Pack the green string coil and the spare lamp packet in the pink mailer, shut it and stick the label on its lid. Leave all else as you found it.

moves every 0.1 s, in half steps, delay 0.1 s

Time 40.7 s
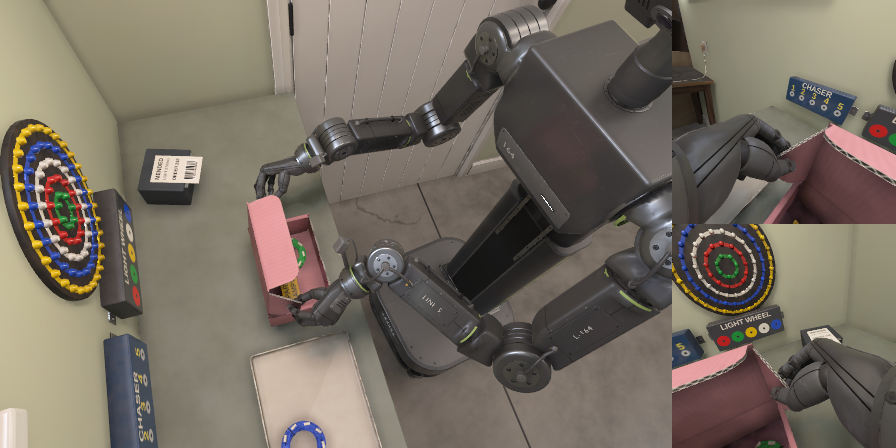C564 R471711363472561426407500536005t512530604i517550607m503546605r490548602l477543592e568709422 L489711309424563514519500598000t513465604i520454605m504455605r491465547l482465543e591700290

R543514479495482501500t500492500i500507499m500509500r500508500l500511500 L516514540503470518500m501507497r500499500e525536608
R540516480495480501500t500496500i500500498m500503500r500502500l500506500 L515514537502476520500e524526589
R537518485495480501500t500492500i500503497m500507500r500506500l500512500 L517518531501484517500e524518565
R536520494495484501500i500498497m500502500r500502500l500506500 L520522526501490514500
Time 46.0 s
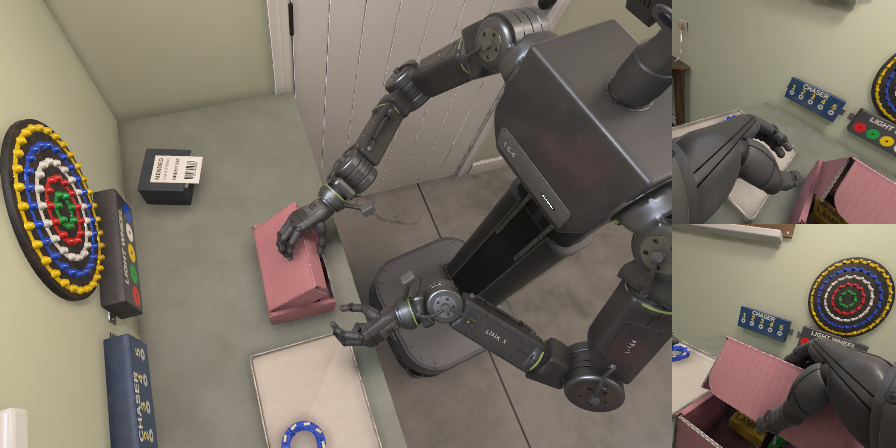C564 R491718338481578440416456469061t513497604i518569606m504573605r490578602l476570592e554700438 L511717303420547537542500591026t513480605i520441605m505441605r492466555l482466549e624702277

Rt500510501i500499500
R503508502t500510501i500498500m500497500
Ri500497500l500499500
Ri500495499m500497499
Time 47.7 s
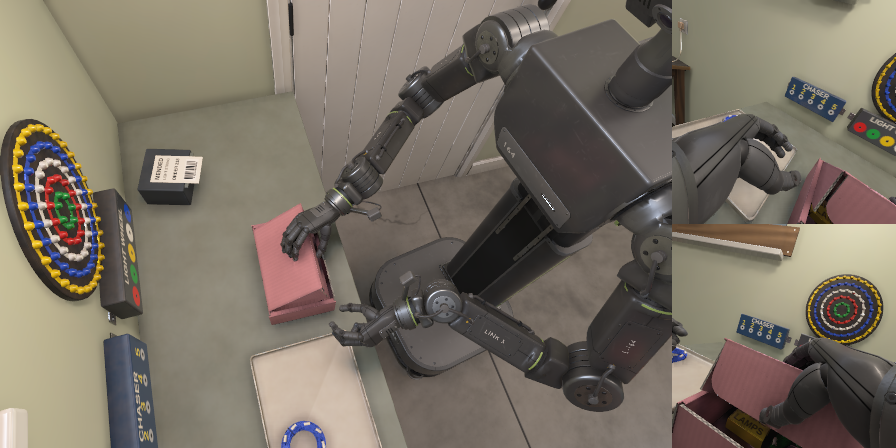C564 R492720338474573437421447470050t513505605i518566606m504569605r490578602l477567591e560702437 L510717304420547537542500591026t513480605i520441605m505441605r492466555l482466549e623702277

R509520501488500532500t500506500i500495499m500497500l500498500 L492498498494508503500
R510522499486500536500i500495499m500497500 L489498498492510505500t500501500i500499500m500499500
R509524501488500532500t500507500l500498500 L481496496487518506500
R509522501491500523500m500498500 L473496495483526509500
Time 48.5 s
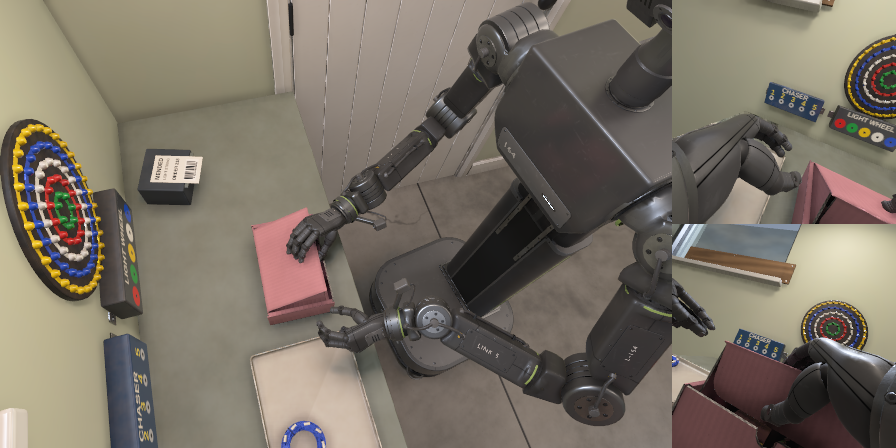C564 R494724338462564433431432475044t513508605i518563605m504566605r490578602l477564591e573707431 L503716303426548547560516578029t512481604i520440605m505440605r492466555l482466549e618698270

R507496504516500454500t500501500i500499500m500499500 L462494494475536511500
R510500503517500452500t500499500i500501500r500499500 L462494494475536511500t500501500i500499500m500499500
R513506505517500452500t500499500i500502500m500500499r500501500l500501500 L464494495475536511500
R515510506519500453500i500501500m500499500l500499500 L462494494477536512500t500501500i500499500m500499500
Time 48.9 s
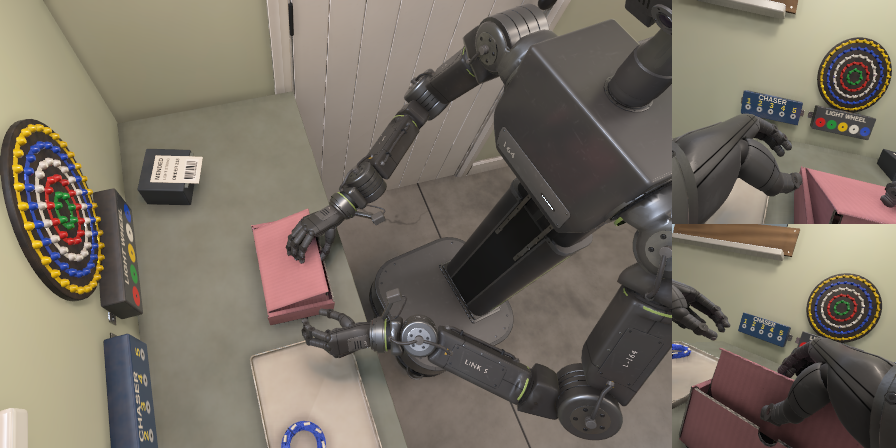C564 R495724338480576439417454470046t513506605i518563605m504567606r490578602l477565591e557701439 L497716302434551555573530561031t512482604i520439605m505439605r492466555l482466549e611693264

R516514505517498456500t499500500i500502500m500499500l500501500 L464494495478536510500
R516518505515498463500t500496500i500504500m500502500r500504500l500503500 L463494496476536509500t500501500i500499500m500499500
R513522505511498474500t500497500i500505500m500502500r500503500 L463494496475534511500
R510522503505500484500t500499500m499501499r500501500l500503500 L464494495478534510500
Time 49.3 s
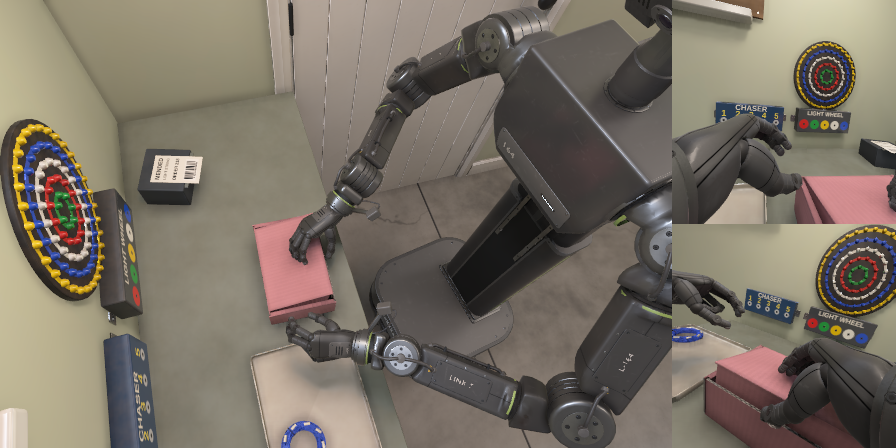C564 R498727339499584446409477466051t513505605i518566605m504571606r490581603l477567591e549697440 L491715301442555560582542540032t512483604i520438605m505438605r492466555l482466549e603687261

R506520501502500492500t500502500r500498500 L468494495481530509500
R504516500r500496500 L474496496484524507500
Rm500498500r500494500 L482496499488516505500
R503508499m500499500 L493498500
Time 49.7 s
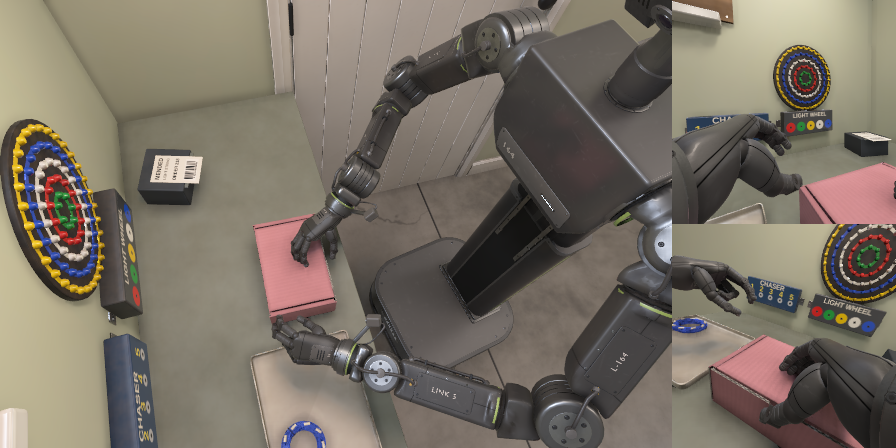C564 R499730339503585448408482466052t513506605i518568605m503572605r491583602l477569591e549697440 L485715301450559563584549521033t512483604i520438605m505438605r492466555l482466549e596683261

Rr499492501
hold
Rr498492501
hold
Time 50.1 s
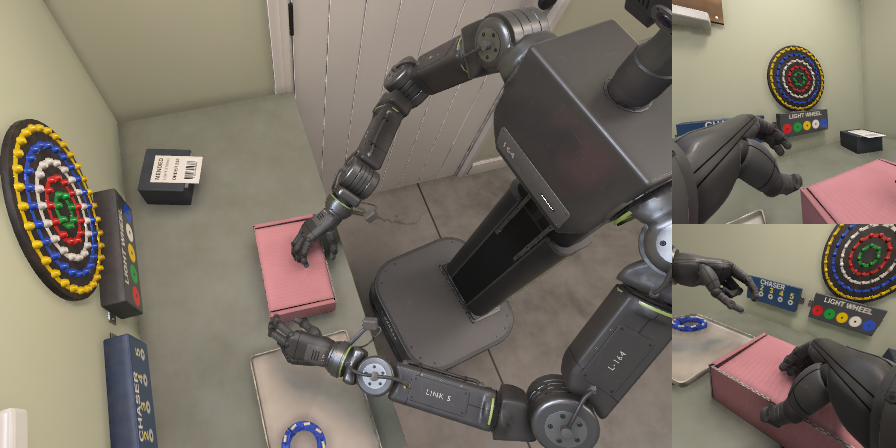C564 R499730339503585448408482465051t513506605i518569605m503571605r490582602l477569591e549697440 L485715301451560563585550518033t512483604i520438605m505438605r492466555l482466549e596683260

Rr498491501
R502502501r499490501
R502494501
R502478501r499489502
R489466514502504501500t499503499i500495500m500495500r499493500l500493500
R466460538504508509500t499509499m500489500r500494500
R442470566507514516500t500510500i500495500m500489500r500491499l500493500e488472537
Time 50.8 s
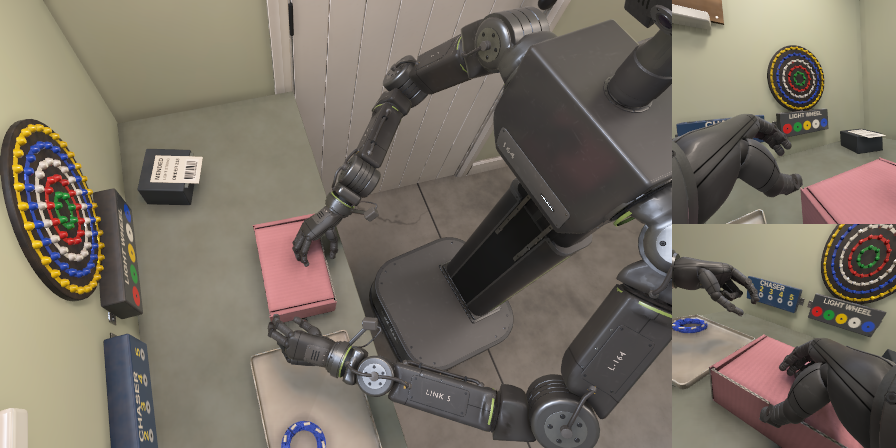C564 R498727341502586448408482466047t513508605i518566605m503569605r489572603l477566591e548696442 L485715301451560563585550518033t512483604i520438605m505438605r492466555l482466549e596683260

R423484587508516521500t500511500i500495500m500495500r500488500
R411496599511520525500t500504500i500495500m500497500r500490500 L502498501
R406502605511520528500t500504500m500498500
R406504605511522528500t500501500i500499500m500499500
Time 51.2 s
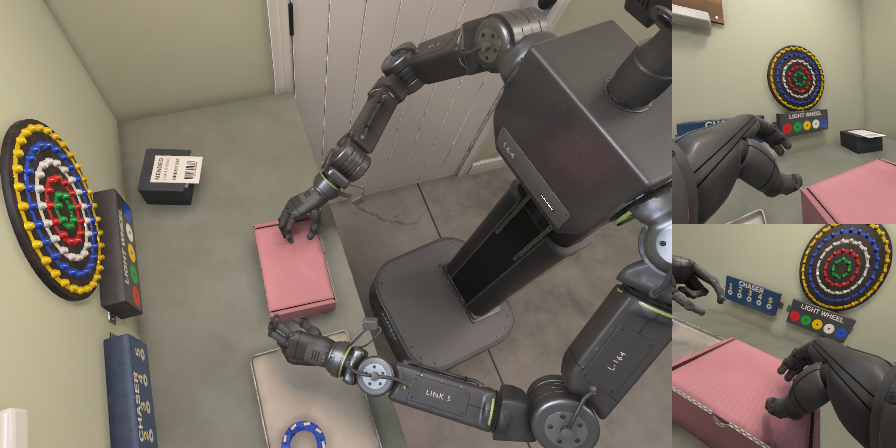C564 R485725354487587453407473474030t513518604i518560605m503560605r490560602l477561591e548691449 L485715301451560563585550518033t512483604i520438605m505438605r492466555l482466549e596683260

R403506605511522528500t500508498i500497499m500498499
R400508601513524529500t500501500i500499500m500500501
R398508598514524531500t500506499i500496500m500498500e507510492
R395508591516526532500t500497501i500501501m500501501e504520474
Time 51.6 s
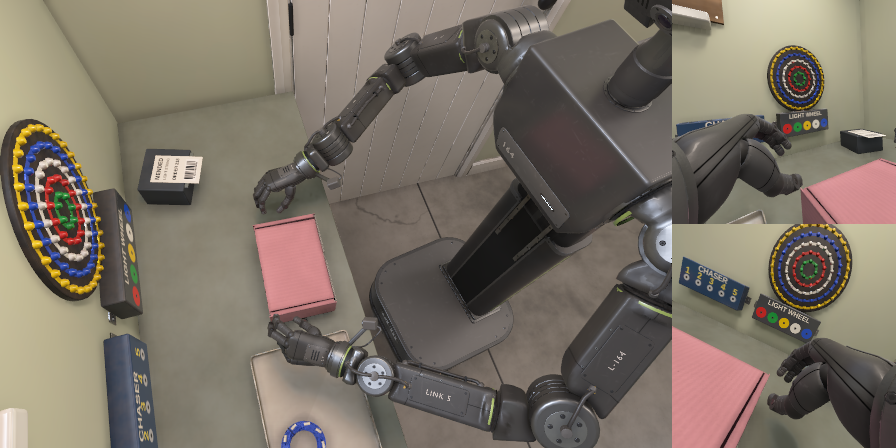C564 R467726371468587461410460483024t513522604i518558605m503559605r490559602l477561591e549690451 L485715301451560563585550518033t512483604i520438605m505438605r492466555l482466549e596683260

R392508585515528534500t500498501i500501500m500500499e501532454
R389508578516530535500m500501500
R389510574515530537500t500499500
R393514567516528535500
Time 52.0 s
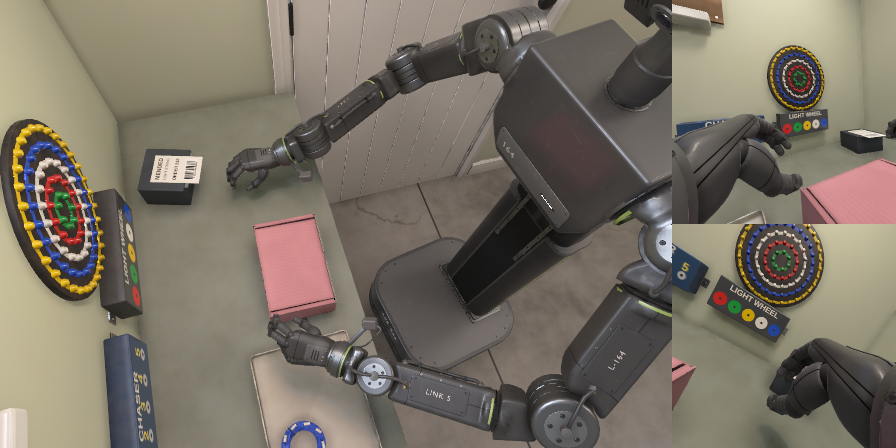C564 R448727386447581474418444492026t512520605i518559605m503559605r490559602l477561591e549696443 L485715301451560563585550518033t512483604i520438605m505438605r492466555l482466549e596683260

R403518559514526531500
R423524540512520523500
R451528520
R476526505
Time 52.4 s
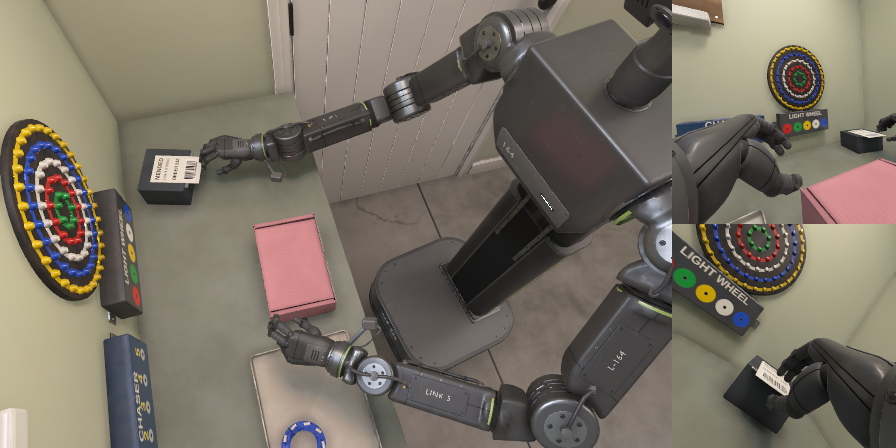C564 R431729395432572488428431498026t513520604i518559605m503559605r490559602l477561591e547702424 L485715301451560563585550518033t512483604i520438605m505438605r492466555l482466549e596683260

R492516498
hold
hold
hold
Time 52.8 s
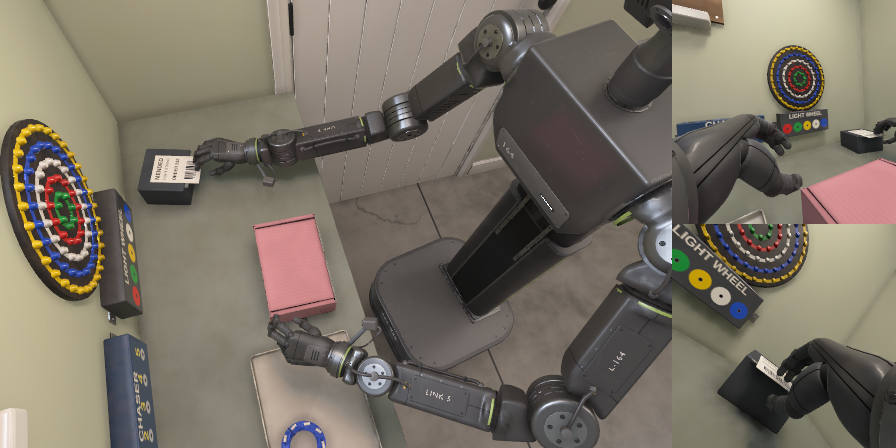C564 R429732396431571490428430498026t513520604i518559605m503559605r490559602l477561591e547703419 L485715301451560563585550518033t512483604i520438605m505438605r492466555l482466549e596683260

hold
R494498499
R487498499t500502500i500498500m500498500r500498500l500497500
R477496500t500504500m500499500
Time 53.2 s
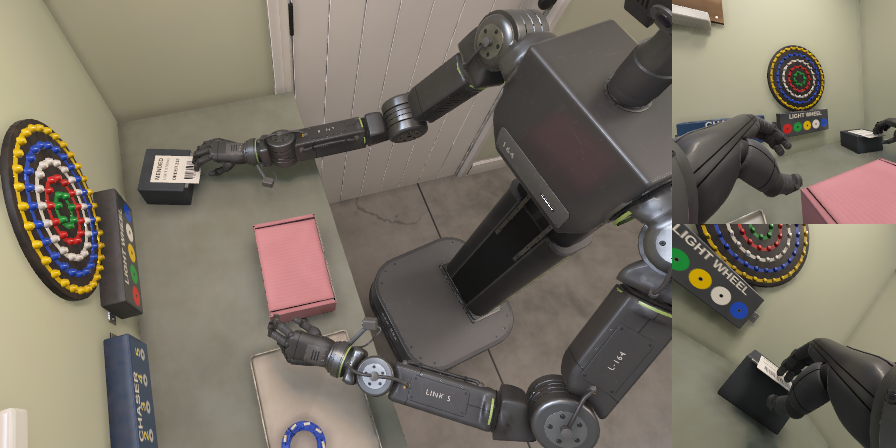C564 R428732395431571490428430499026t513520604i518558605m503559605r490559602l477561591e546703418 L485715301451560563585550518033t512483604i520438605m505438605r492466555l482466549e596683260

R472496500t500502500m500498500
R472496500t500504500i500498500
R477498500t500499500i500499500
hold
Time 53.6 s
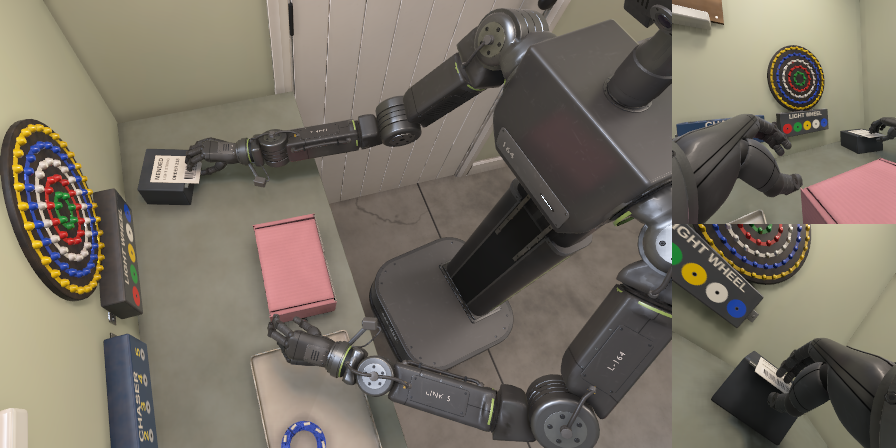C564 R422732395431571490428430499020t513523604i518556605m503557605r490557602l477558591e542701413 L485715301451560563585550518033t512483604i520438605m505438605r492466555l482466549e596683260

Ri500501500
hold
R502498501t500502500i500498500m500497500r500497500l500498500
Rt500505500i500496500m500495500r500494500l500495500
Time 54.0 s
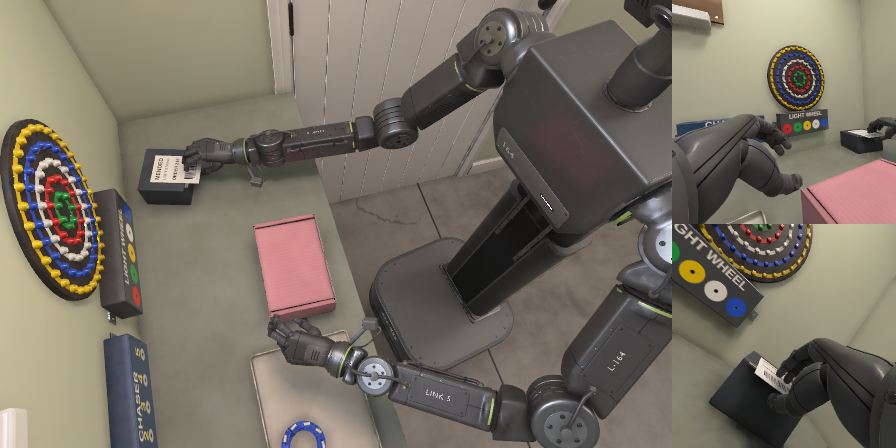C564 R422732395431571490428430499022t513522604i518556605m503556605r490557602l477558591e541701412 L485715301451560563585550518033t512483604i520438605m505438605r492466555l482466549e596683260

Rm500495500
R503496499t500504500i500495500m500495500r500494500l500496500
Rt500504500i500495500m500495500r500494500l500496500
Rt500504500i500495500m500500499r500494500l500496500
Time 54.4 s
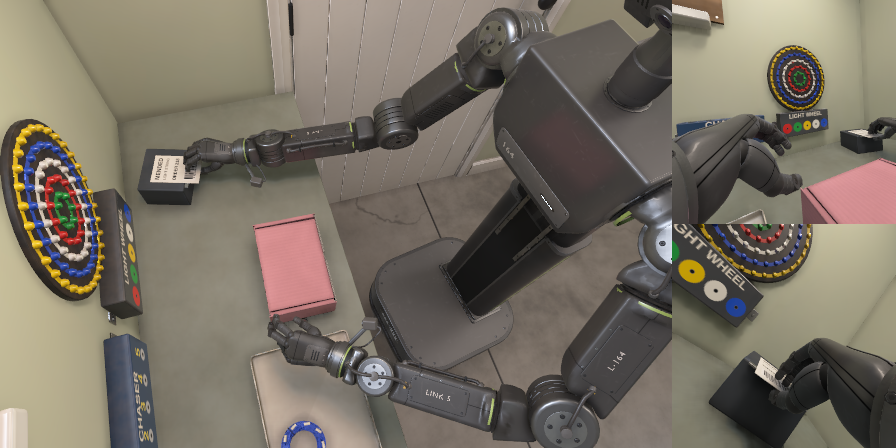C564 R422732395431571490428430499012t513527604i518551605m503552606r490550603l477553591e541701412 L485715301451560563585550518033t512483604i520438605m505438605r492466555l482466549e596683260

Rt500504500i500495500m500501499r500494500l500496500
Rt500505500i500495500r500499499l500496500
Rt501503499i500499499m500499500r500497499l500496500
Rt501509497i499497498m500497500r500495498
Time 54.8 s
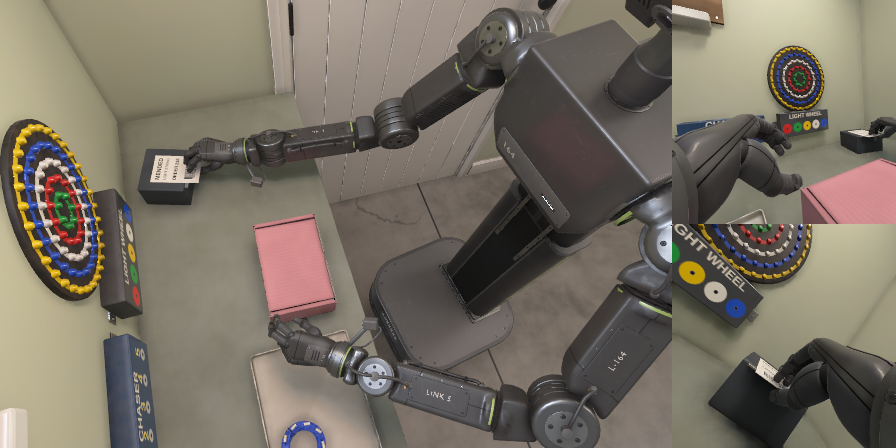C564 R422732395431571490429430498009t512528605i518548606m503552605r489549603l477548591e541701412 L485715301451560563585550518033t512483604i520438605m505438605r492466555l482466549e596683260

Rt501508497r500497499
hold
R501500503i500497499r501496499
R501498503i500496499
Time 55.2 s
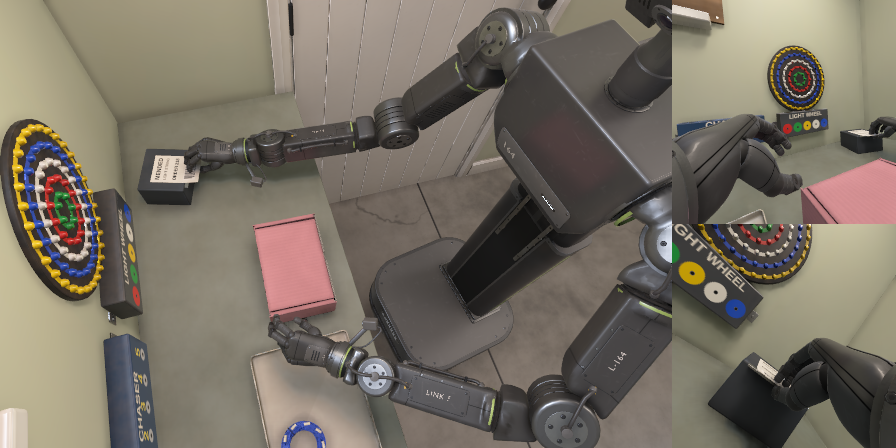C564 R422731395430571490429430498004t512532603i517548605m503550605r489548603l477546591e541701412 L485715301451560563585550518033t512483604i520438605m505438605r492466555l482466549e596683260

Rt501504499m500498499
R502496501t501505498i500495498
R502496501t500507498i500495498r500496498
Rt500507498i500494498
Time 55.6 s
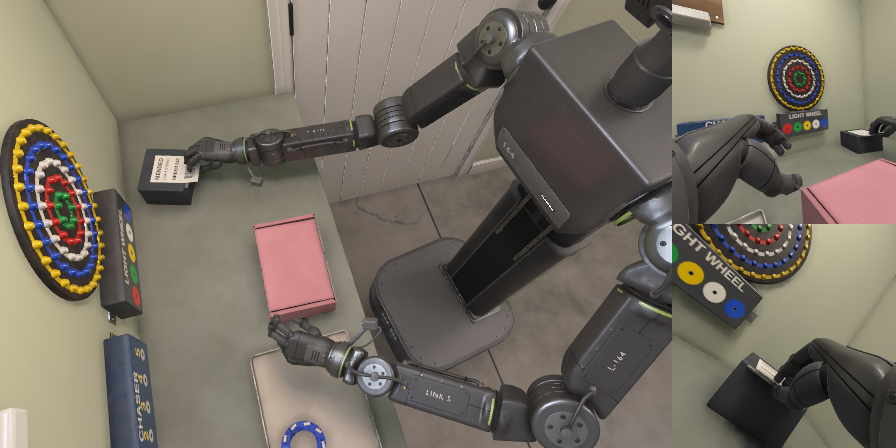C564 R422731395431571490428430498001t513534603i518547605m503549604r489547603l477546591e541700414 L485715301451560563585550518033t512483604i520438605m505438605r492466555l482466549e596683260

Rt500508498m500499500r500496498
Rt501508497i499493497m500498499
Rt501509497i499492497l500499500
Rm500498499
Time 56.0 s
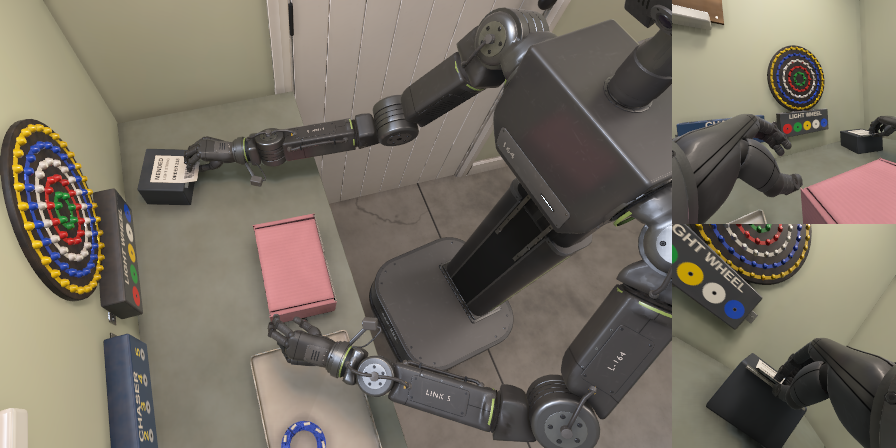C564 R422731395431571490429430498000t513535603i517546605m503548604r489547603l477546591e540700414 L485715301451560563585550518033t512483604i520438605m505438605r492466555l482466549e596683260

hold
R502494501
R499484502t500508497i500492497
R497472501e487486546
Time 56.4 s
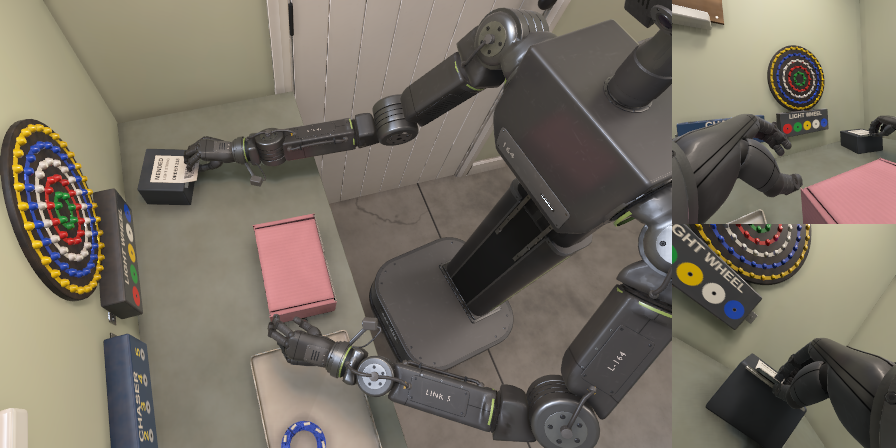C564 R422730395431571490428430498000t513536603i517546605m503548604r489546602l477545591e540700415 L485715301451560563585550518033t512483604i520438605m505438605r492466555l482466549e596683260

R497460501m500498500r501497499l500499500e484480555
R499446502
R502434501i499492497
R507426500m501498499
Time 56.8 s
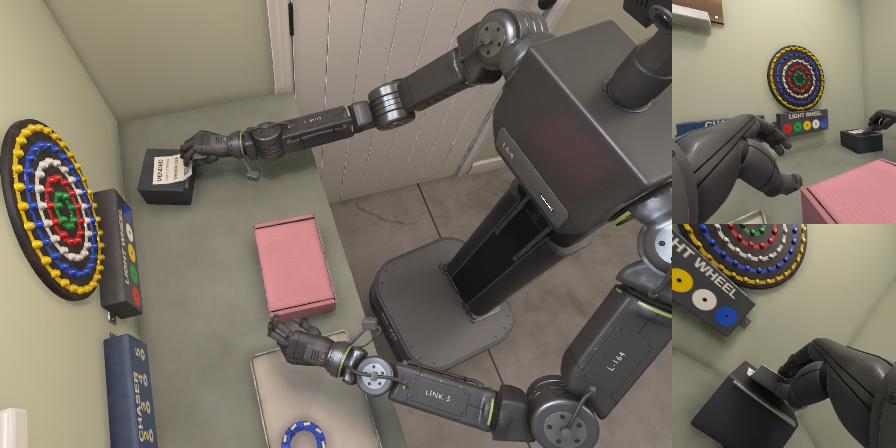C564 R421722395431571490428430499000t512537602i518544604m503547604r490544601l477544591e538697425 L485715301451560563585550518033t512483604i520438605m505438605r492466555l482466549e596683260

R512420500m501497499
R523418493
R537418485500498500500
R559432463500496500500
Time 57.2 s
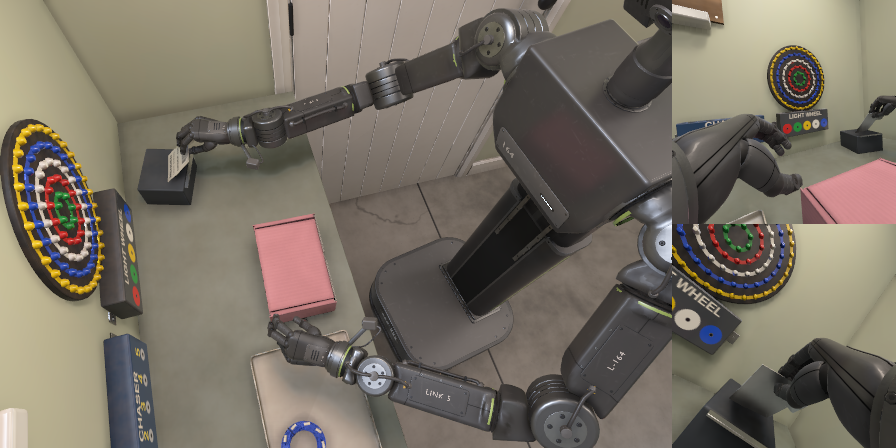C564 R424709395431571490428430499000t512536603i517544604m504547605r490543601l477544591e537692436 L485715301451560563585550518033t512483604i520438605m505438605r492466555l482466549e596683260

R580456436500492500500e524502526
R593478413499490502500e534518506
R600492401499488502500e537528489
R602498395499488502500t501507498m500496498e539536477
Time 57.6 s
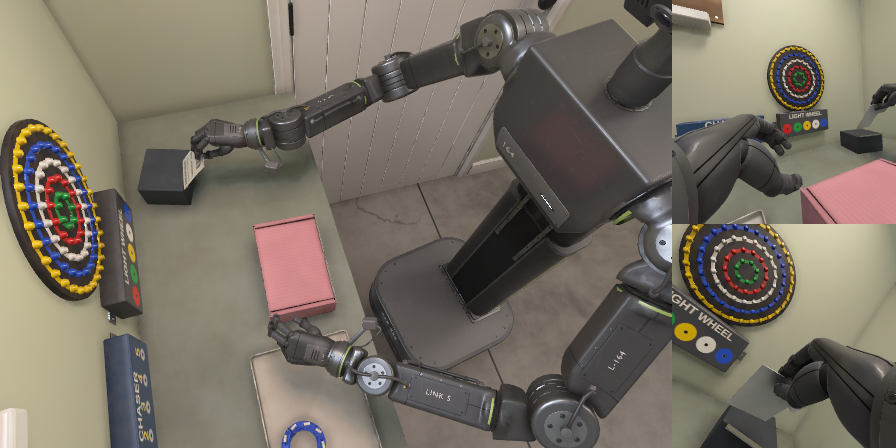C564 R437704383431571487429430495000t512536603i517544604m504547605r490543601l477544591e542694439 L485715301451560563585550518033t512483604i520438605m505438605r492466555l482466549e596683260

R602500395499488502500e539538470
R603500393501490503500e539538462
R602498395501490503500e537536457
R604498394499488502500e539534453
